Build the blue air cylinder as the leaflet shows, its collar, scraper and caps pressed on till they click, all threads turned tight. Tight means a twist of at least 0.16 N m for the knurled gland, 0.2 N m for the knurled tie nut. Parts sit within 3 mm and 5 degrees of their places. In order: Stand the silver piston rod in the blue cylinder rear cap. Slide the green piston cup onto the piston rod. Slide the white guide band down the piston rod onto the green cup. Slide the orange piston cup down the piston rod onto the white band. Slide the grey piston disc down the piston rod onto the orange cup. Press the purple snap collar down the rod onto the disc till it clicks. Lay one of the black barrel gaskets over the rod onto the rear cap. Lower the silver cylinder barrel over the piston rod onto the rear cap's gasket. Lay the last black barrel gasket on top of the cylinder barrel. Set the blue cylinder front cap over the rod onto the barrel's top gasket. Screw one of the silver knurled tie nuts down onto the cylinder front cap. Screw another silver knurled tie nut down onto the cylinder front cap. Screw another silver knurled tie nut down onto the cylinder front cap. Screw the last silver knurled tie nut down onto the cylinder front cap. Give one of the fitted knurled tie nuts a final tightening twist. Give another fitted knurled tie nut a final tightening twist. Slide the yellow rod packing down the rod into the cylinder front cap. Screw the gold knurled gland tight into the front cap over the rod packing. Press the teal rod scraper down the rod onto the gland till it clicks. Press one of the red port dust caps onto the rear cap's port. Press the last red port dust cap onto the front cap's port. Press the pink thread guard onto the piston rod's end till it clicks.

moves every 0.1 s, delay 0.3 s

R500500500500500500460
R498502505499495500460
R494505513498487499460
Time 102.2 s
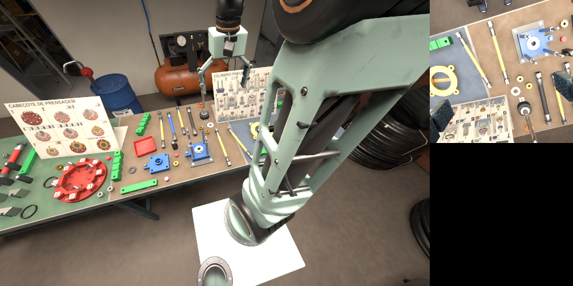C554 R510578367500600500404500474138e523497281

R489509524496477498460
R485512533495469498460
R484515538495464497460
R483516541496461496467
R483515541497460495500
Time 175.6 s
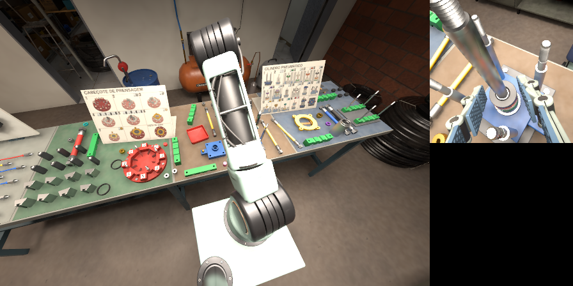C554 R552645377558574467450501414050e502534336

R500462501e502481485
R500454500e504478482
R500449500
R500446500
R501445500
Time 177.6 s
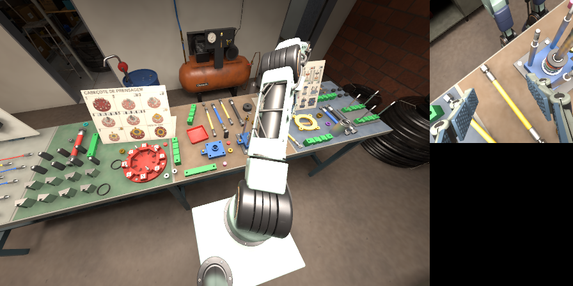C554 R587630385488587452403501526076e548550347

hold
hold
R500500500500500500500
hold
hold
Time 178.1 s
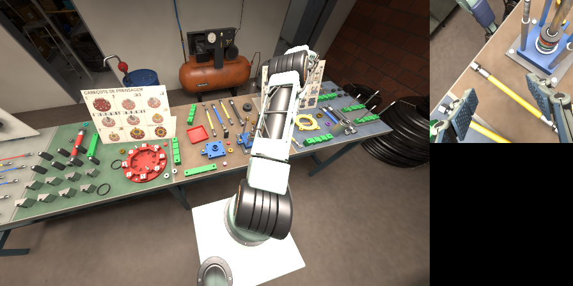C554 R589635385481588457409500541076e551552347

B500498500
B500495500
B500491500
B500487500
B501483500
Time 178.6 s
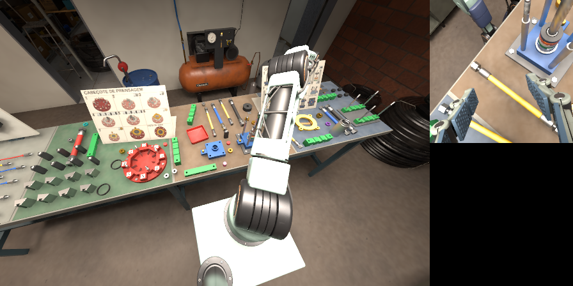C554 R589635385481588457409500541076e552552347

B501480500
B500477500
B500475500
B501471500
B501469500
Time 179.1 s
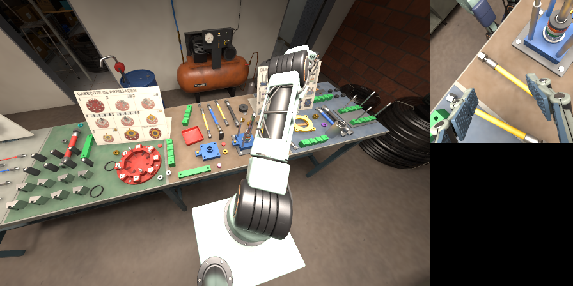C554 R589635385481588457409500541076e552552347

B501467500
B500465499
B500464499
B501463500
B501461500
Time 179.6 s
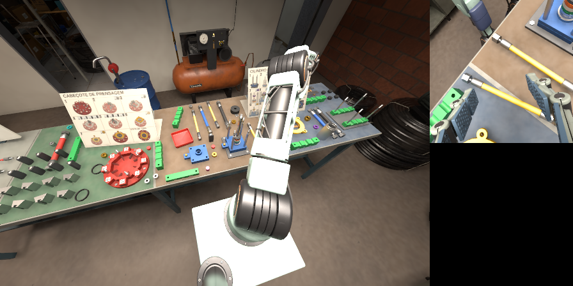C554 R589635385481588457409500541076e552552347

B501461500
B501461500
B501462500
B501462500
B500464500
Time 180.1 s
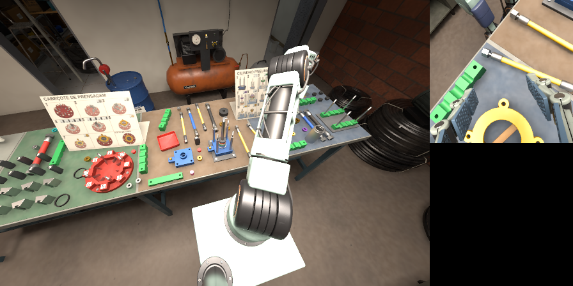C554 R588635385481588457409500541076e551552347

B500465499
B501467499
B501468500
B501471500
B500473500
